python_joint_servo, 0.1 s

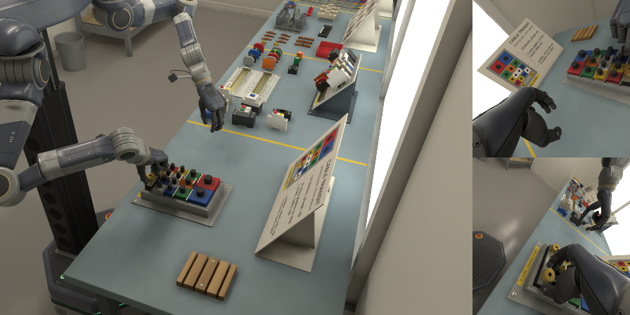R joints 69 49 -97 109 76 -71 -48, 356 -114 85, 1 0 -100, 8 100 0, 32, tips 15 24 124, 23 72 125, 6 70 124, -10 42 61, -22 40 56. L joints 61 80 -107 114 53 -46 36, 446 152 132, 0 -1 -100, -86 50 0, 36, tips 14 -22 124, 24 -72 126, 6 -72 126, -10 -40 66, -21 -39 59. Torso joints 637. Base. Camera 878 -952 960, -22 74 -63, 95 32 5
right.servo_j([1.210, 0.856, -1.700, 1.909, 1.318, -1.239, -0.840])
right.gripper.move(0.032)
right.move_thumb(0.015, 0.024, 0.124)
right.move_index(0.023, 0.072, 0.125)
right.move_middle(0.006, 0.070, 0.124)
right.move_ring(-0.010, 0.042, 0.061)
right.move_little(-0.022, 0.040, 0.056)
left.servo_j([1.073, 1.396, -1.870, 1.995, 0.921, -0.806, 0.627])
left.gripper.move(0.036)
left.move_thumb(0.014, -0.022, 0.124)
left.move_index(0.024, -0.072, 0.126)
left.move_middle(0.006, -0.072, 0.126)
left.move_ring(-0.010, -0.040, 0.066)
left.move_little(-0.021, -0.039, 0.059)
torso.move(0.637)
base.move(0.000, 0.000, 0.000)

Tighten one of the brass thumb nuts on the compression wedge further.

right.servo_j([1.179, 0.869, -1.687, 1.887, 1.359, -1.260, -0.901])
right.gripper.move(0.034)
right.move_thumb(0.015, 0.023, 0.124)
right.move_index(0.023, 0.070, 0.126)
right.move_middle(0.006, 0.075, 0.126)
right.move_ring(-0.010, 0.040, 0.064)
right.move_little(-0.022, 0.040, 0.058)
left.servo_j([1.073, 1.397, -1.870, 1.992, 0.924, -0.804, 0.624])
left.move_thumb(0.015, -0.022, 0.124)
